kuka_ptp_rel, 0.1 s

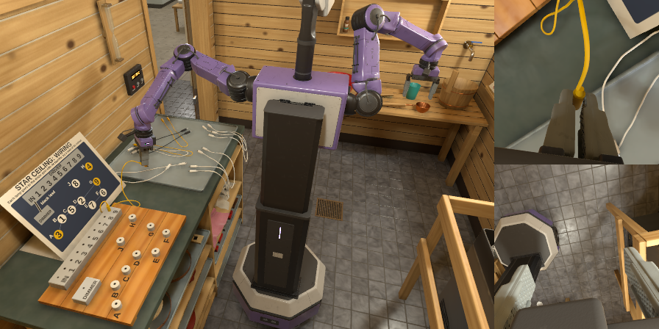R joints 156 -15 -55 116 53 -77 -43, 349 -472 361, 0 0 -100, 0 -100 0, 94. L joints 118 62 -96 113 -110 69 -60, -173 592 158, -16 8 -98, 70 72 -6, 11. Torso joints 835. Base. Camera -1139 -112 1023, 76 20 -62, 26 -96 1

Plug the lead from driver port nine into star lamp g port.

L: PTP_REL {A1 0.03, A2 1.79, A3 0.43, A4 3.30, A5 9.42, A6 -0.67, A7 -8.64}
L: GRIP(0.0)
